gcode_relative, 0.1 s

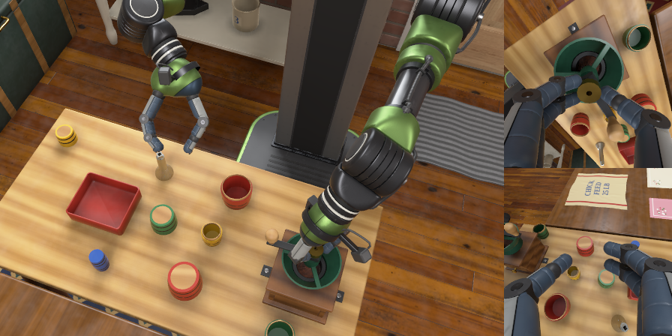R 516 -191 269, 79 22 -57, 26 -97 0, 38, tips 0 -28 145, 12 27 147, -12 27 147. L 597 107 204, 0 0 -100, 82 -57 0, 21, tips 0 23 145, 12 -16 146, -12 -15 145. Base. Camera 927 78 990, -49 -14 -86, -32 95 3

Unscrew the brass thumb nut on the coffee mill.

T1 G91 G1 X-0.3 Y0.1 Z0.2 A0.0 B0.0 C0.0 S38.2
T2 G91 G1 X0.0 Y0.0 Z0.0 A0.2 B0.0 C-11.3 S24.8
T2 M100 (thumb) 0.0 0.9 0.1
